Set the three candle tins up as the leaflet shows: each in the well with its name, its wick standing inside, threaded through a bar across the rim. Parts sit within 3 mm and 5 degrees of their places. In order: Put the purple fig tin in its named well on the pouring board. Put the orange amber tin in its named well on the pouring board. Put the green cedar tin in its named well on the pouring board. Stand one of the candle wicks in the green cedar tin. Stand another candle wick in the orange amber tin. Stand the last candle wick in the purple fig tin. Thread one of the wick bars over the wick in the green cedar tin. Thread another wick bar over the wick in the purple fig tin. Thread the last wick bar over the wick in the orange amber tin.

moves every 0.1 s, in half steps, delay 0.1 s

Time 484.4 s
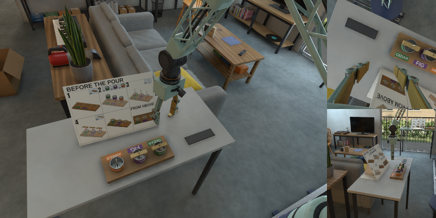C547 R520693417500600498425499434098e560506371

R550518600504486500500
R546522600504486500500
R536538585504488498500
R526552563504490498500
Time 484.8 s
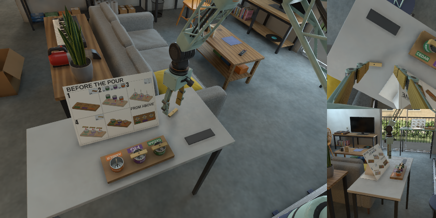C547 R530697438499600499433498426098e568513384

R513550534504494500500
R504538512504496500500
R498518501
R497508499
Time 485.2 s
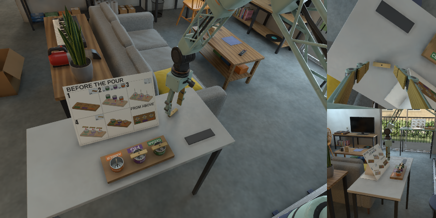C547 R533706444500600498436499423098e569522392

hold
hold
hold
R501512497
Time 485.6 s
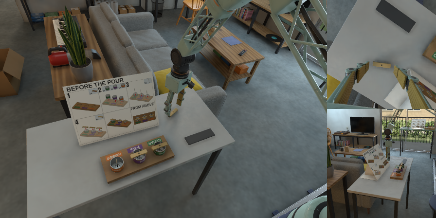C547 R533707444500600500436500423098e568522392

R503524496
R501534497
R502530499
R500520500
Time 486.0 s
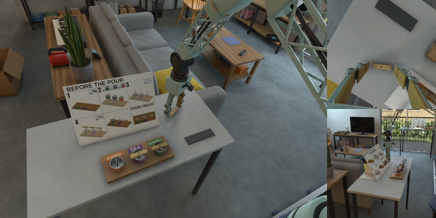C547 R533712443500600499436500423098e567526393

hold
R500500500
R500500500500500500460
R500502500500500500460
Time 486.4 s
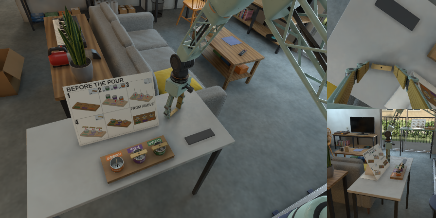C547 R533713443500600500436500423098e567527394

R500500500500500500460
R500500500500500500460
R500500500500500500460
R500500500500500500490
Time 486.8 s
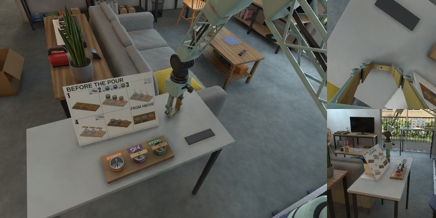C547 R533713443500600500436500423077e567527394

R500498500500500500490
R500486500500500500490
R500474496
R498460474500504500500
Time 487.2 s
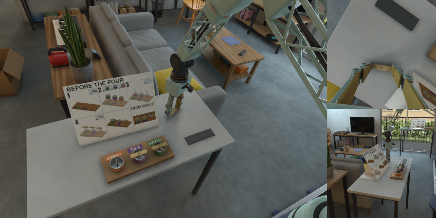C547 R533711443500600500436500423077e567525393

R495452448500508500500
R491456419499508498500
R485464402499510498500
R473474397497510499500
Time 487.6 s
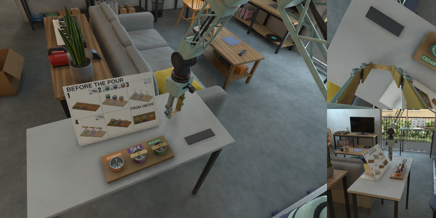C547 R531702428499600502431501427077e566513382

R460474399496510497500
R450474404495510498500
R438474408495512498500
R430474415496512500500
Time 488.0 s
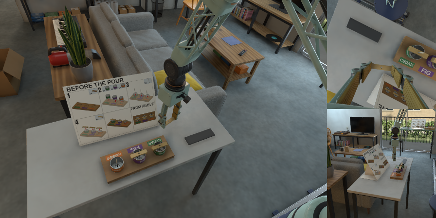C547 R523697410500600502426501432077e560507372

R425476417496512500500
R424476420496510500500
R421476422496510502500
R419476423498510501500
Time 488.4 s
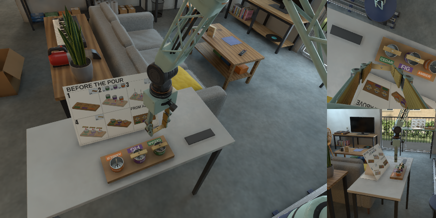C547 R506691391501600501420501440077e549503355

R419476423498512501500
R419476423496512502500
R422476424496510502500
R420476425497510504500
